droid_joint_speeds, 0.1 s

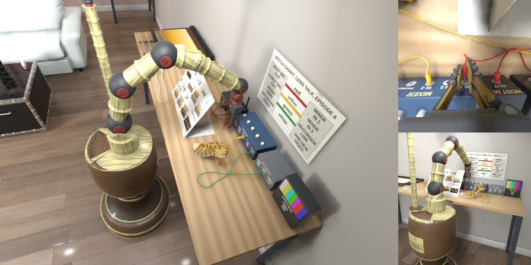R joints -8 14 29 79 0 58 -6, 631 84 912, -1 0 -100, -24 97 0, 13. Torso joints 96. Base. Camera 300 -793 1854, 12 65 -75, 99 -9 8

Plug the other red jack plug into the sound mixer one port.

[-0.01, 0.06, -0.03, -0.07, 0.00, 0.03, 0.01, 1.00, 0.000, 0.000, 0.000, 0.00]
